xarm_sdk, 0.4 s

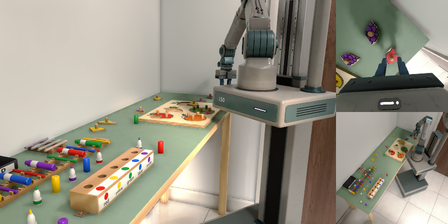R -215 -492 52, 1 0 -100, -99 17 -1, 30. Base. Camera 982 878 369, -50 -83 -24, -86 51 1
arm.set_servo_cartesian([-215.2, -492.4, 52.5, -179.6, -0.2, -99.9])
arm.set_gripper_position(232)
base.move(0.0, 0.0, 0.0)

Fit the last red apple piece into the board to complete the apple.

arm.set_servo_cartesian([-214.2, -490.0, 47.1, -179.7, -0.2, -100.0])
